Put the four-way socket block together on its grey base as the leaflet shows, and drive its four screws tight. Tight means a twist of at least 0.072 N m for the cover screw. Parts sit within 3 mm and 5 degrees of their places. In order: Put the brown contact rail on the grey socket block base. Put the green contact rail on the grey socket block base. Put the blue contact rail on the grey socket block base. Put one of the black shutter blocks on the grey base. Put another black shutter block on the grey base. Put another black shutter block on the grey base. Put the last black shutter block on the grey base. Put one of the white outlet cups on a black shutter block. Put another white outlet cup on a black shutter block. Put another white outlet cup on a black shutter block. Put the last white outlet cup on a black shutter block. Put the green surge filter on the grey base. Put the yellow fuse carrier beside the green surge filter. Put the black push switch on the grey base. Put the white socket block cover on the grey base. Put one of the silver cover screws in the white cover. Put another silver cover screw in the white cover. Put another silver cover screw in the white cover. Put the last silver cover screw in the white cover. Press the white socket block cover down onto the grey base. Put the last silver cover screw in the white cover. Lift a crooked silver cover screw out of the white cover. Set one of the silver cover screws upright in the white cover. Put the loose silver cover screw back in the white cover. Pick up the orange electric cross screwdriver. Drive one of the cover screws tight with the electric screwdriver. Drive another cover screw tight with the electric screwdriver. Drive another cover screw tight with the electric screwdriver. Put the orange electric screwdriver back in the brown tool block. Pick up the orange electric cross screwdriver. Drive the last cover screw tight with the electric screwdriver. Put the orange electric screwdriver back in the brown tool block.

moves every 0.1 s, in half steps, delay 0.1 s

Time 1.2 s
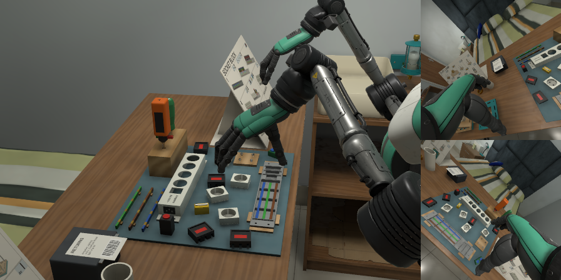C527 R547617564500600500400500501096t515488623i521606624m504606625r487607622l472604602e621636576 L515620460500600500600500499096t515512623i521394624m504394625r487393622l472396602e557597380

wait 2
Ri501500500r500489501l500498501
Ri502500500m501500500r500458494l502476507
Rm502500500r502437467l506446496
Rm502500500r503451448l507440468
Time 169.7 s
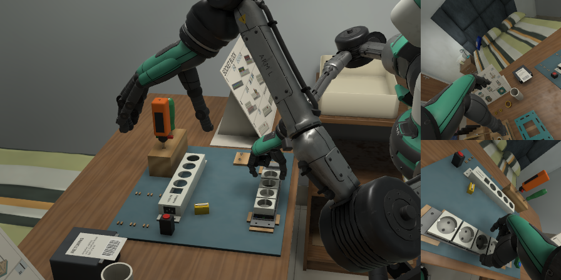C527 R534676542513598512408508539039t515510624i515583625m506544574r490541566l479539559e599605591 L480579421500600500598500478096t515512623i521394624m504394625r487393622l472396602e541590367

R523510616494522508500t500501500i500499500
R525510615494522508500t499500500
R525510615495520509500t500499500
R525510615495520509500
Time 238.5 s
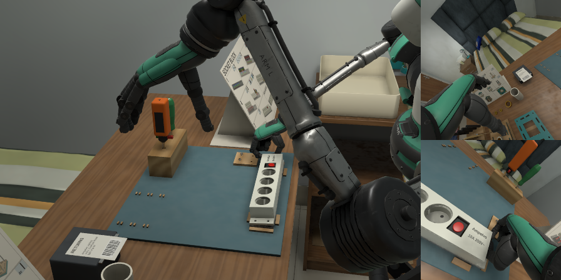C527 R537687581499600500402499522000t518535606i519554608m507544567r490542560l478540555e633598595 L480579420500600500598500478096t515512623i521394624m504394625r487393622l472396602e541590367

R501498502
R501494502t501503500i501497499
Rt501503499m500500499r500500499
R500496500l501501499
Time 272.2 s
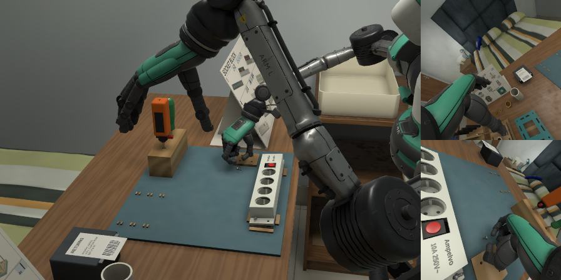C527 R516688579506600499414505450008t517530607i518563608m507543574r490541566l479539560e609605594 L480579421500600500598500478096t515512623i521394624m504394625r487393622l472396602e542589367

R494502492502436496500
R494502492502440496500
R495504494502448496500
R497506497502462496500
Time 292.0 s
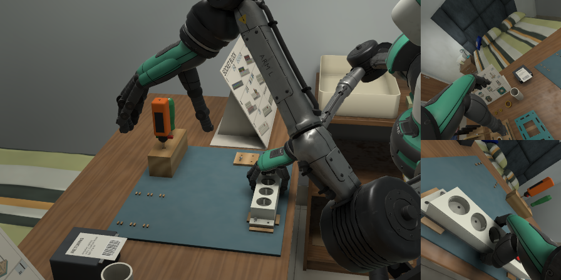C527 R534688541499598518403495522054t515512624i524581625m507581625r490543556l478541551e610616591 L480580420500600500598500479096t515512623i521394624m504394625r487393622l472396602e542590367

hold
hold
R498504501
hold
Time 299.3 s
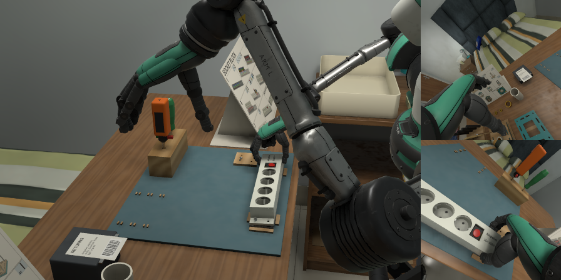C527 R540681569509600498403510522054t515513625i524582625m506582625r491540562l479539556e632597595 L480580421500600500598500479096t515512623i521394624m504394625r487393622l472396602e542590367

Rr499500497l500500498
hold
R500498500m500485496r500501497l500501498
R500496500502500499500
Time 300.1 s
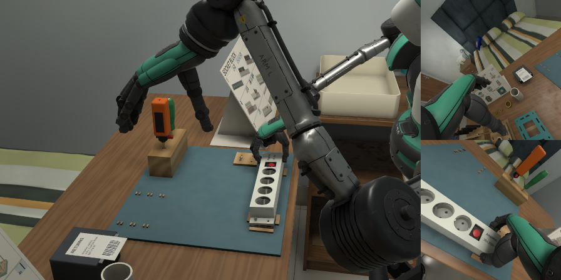C527 R540680569510600499403510522054t515512625i524581625m507581625r490541557l478541552e632597595 L480580421500600500598500479096t515512623i521394624m504394625r487393622l472396602e542590367

R504498499504500507500r500502499
R504500499502500509500
R503500497502500509500
R502500499502500506500
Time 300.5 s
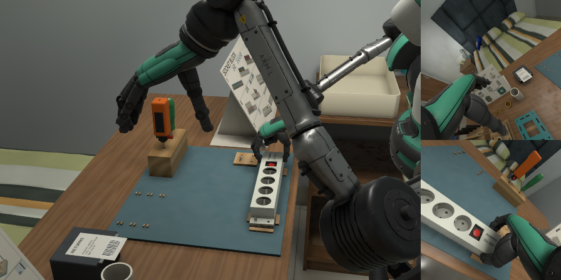C527 R540679569505600502403505523054t515512625i524581625m507581625r490543556l478542551e634596595 L480580421500600500598500479096t515512623i521394624m504394625r487393622l472396602e542590367

R502500499501500504500
hold
hold
R501502502500500503500
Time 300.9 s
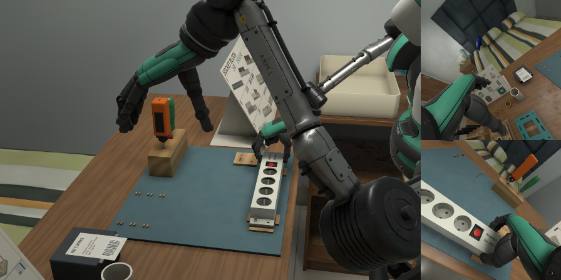C527 R541679569502600502403501523054t515512625i524581625m507581625r490543556l478542551e634596595 L480580421500600500598500479096t515512623i521394624m504394625r487393622l472396602e542590367

R501504502
R501506502498500501500
R501504502
R501504502497500500500
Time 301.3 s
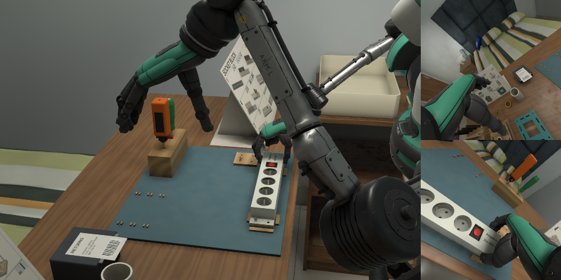C527 R541680569501600502403500523054t515512624i524581625m507581625r490543556l478542551e635596595 L480580420500600500598500479096t515512623i521394624m504394625r487393622l472396602e542590367

R501504502
R500506500498500501500
R500506500498500501500
hold
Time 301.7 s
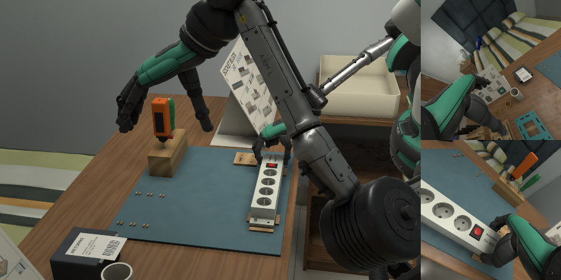C527 R541681569501600501403500523054t515512625i524581625m507581625r490543556l478542551e635596594 L480580421500600500598500479096t515512623i521394624m504394625r487393622l472396602e542590367

hold
Rt501523497i499488499m499489498
Rt500508500i500496500m500496500
Rt500499500i500501500m500501500
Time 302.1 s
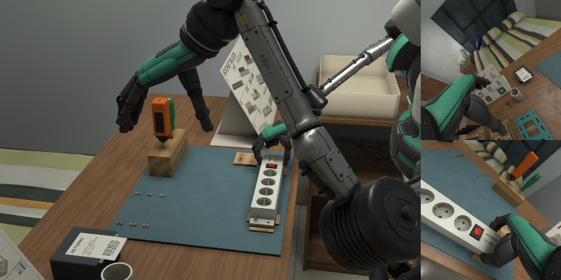C527 R541681569500600500403500523054t515512625i524581625m507581625r490543556l478542551e635596595 L480580420500600500598500479096t515512623i521394624m504394625r487393622l472396602e542590367

Rt500499500i500501500m500501500
Rt500499500i500502500m500502500
Rt500498500i500502500m500502500
Rt500494500i500505500m500505500r500499501l500499501
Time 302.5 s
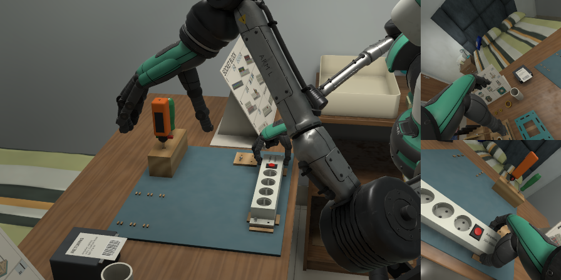C527 R541682569500600500403500523059t515510625i524583626m507584625r490543556l478542551e635596595 L480580420500600500598500479096t515512623i521394624m504394625r487393622l472396602e542590367

Rt500491500i500509500m500509500r500499502
Rt500494500i500506500m500506500r500498506l501498505
Rr500499504l501499504
R500496500r500499507l501498504
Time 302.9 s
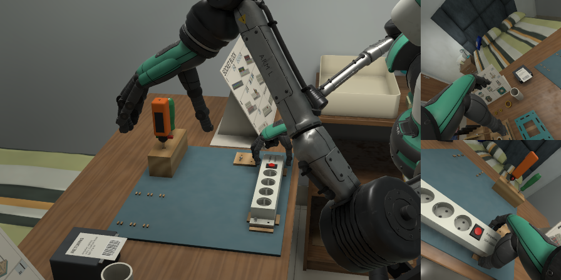C527 R541682569500600500403500523074t515502625i524592626m507591626r490542559l478540553e635596595 L480580420500600500598500479096t515512623i521394624m504394625r487393622l472396602e542590367

R500482500r500499505l501499503
R500464500i499500500r500499503
R500454500r500500501
R502456499l500500501
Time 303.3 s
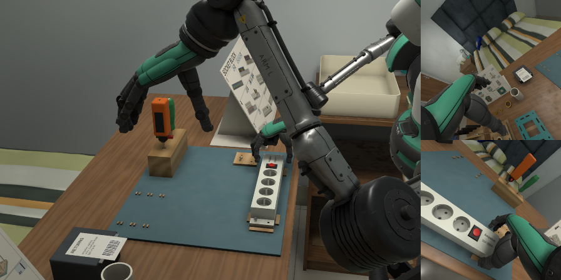C527 R541678569500600500403500523075t515501625i524592626m507592626r490540565l479538558e636595594 L480580421500600500598500479096t515512623i521394624m504394625r487393622l472396602e542590367

R500470500r500500501
hold
Rl500501501
hold
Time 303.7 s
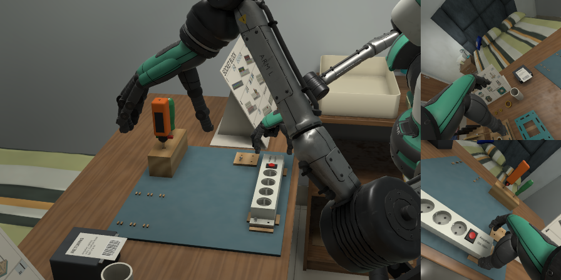C527 R541672569500600500403500523075t515501625i523592626m507592626r490540566l479538559e638593594 L480580420500600500598500479096t515512623i521394624m504394625r487393622l472396602e542590367

hold
Ri500501500m500499500
Rt500497500i498504500m499487497
Rt500492500i495509500m498465482
Rt500489499i493511499m499459463
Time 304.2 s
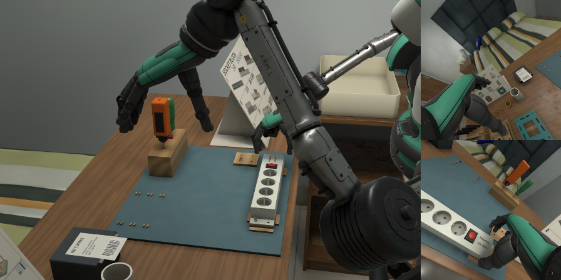C527 R541672569500600500403500523074t515499625i522595626m506582623r490540566l479539560e638593594 L480580420500600500598500479096t515512623i521394624m504394625r487393622l472396602e542590367

Rt500490498i494508498m501470455
hold
Ri499502499
hold
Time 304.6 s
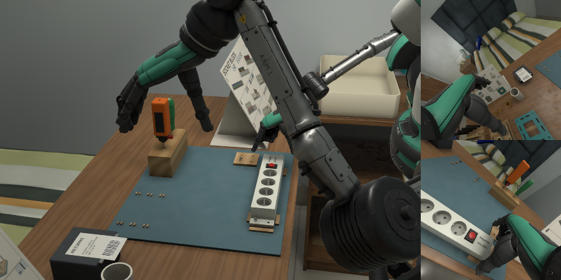C527 R541672569500600500403500523070t515488623i515604624m506544576r490540566l479539560e638593594 L480580420500600500598500479096t515512623i521394624m504394625r487393622l472396602e542590367

Rm500500499
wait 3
R500490500t500505501i500499500
R500480500t500512502i500493501
R497476503500498500500t500515500i500489500
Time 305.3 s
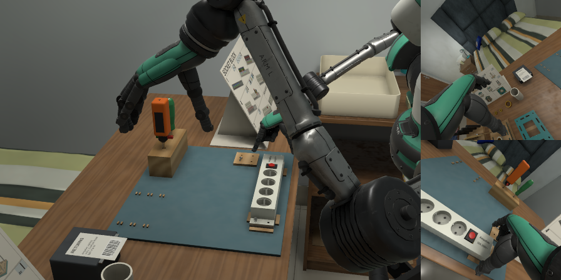C527 R541672569500600500403500523068t515489623i515601625m506544574r490540566l479539560e638593594 L480580421500600500598500479096t515512623i521394624m504394625r487393622l472396602e542590367

R494480505500496500500t500513496
R486488511500494500500t500511490i500496497
R479494515500490500500t501512484i500494490
R470504520500486500500t501510487i500489483
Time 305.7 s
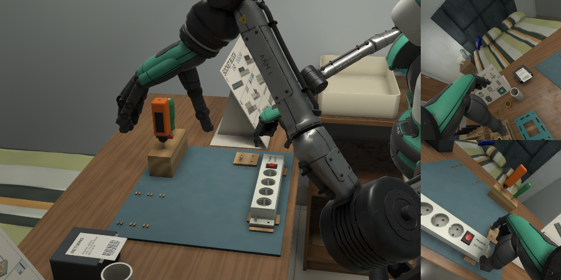C527 R539668570500600500402500520044t515507620i515589625m506544574r490540566l479539560e639592594 L480579420500600500598500479096t515512623i521394624m504394625r487393622l472396602e542590367

R464512525500484500500t501512492i501490485
R460520530500482500500t501510497i501491492
R457524530500480500500t501511499i501490498
R456530531500480500500i501489500
